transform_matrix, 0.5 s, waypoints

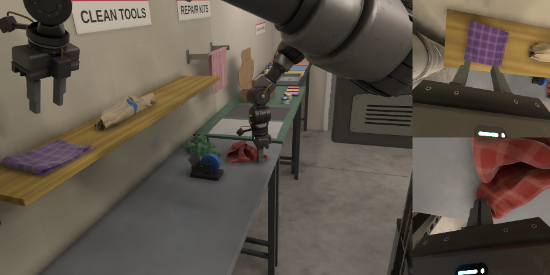R 418 -430 13, 0 0 -100, 47 -88 0, 3. L 676 330 487, 41 -4 -91, -8 -100 0, 44. Base. Camera 128 759 637, 38 -84 -38, -92 -38 -8
right matrix: 0.885 0.466 0.001 0.418 0.466 -0.885 -0.003 -0.430 -0.001 0.003 -1.000 0.013; gripper: 0.003
left matrix: 0.907 -0.076 0.415 0.676 -0.067 -0.997 -0.036 0.330 0.416 0.005 -0.909 0.487; gripper: 0.044
base: 0.000 0.000 0.000

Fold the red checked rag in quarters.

right matrix: 0.885 0.465 0.016 0.419 0.465 -0.885 -0.021 -0.431 0.005 0.026 -1.000 0.023; gripper: 0.000
left matrix: 0.896 -0.085 0.437 0.668 -0.074 -0.996 -0.041 0.324 0.438 0.005 -0.899 0.485
